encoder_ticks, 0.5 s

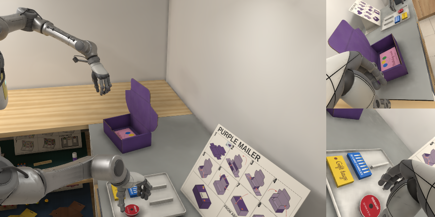R joints -10 71 -28 119 38 -34 24, 451 -427 57, 0 0 -100, 92 38 0, 75, tips 11 6 134, 25 97 135, 7 97 135, -11 97 131. L joints 57 77 -74 112 104 -39 -37, 570 296 176, 0 0 -100, -31 95 0, 28, tips 15 -28 134, 25 -73 135, 7 -73 135, -11 -73 132. Torso joints 834. Base. Camera 130 -1231 817, 43 80 -43, 89 -46 3
1939,2854,1728,3402,2486,1662,2315,75,11,6,134,25,97,135,7,97,135,-11,97,131,2695,2919,1210,3317,3229,1609,1628,28,15,-28,134,25,-73,135,7,-73,135,-11,-73,132,834,0,0,2048

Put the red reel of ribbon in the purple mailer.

1950,2809,1702,3351,2464,1680,2290,72,11,7,134,25,95,135,7,96,135,-11,96,131,2695,2919,1210,3317,3229,1609,1628,29,15,-28,134,25,-73,135,7,-74,136,-11,-73,132,834,0,0,2048
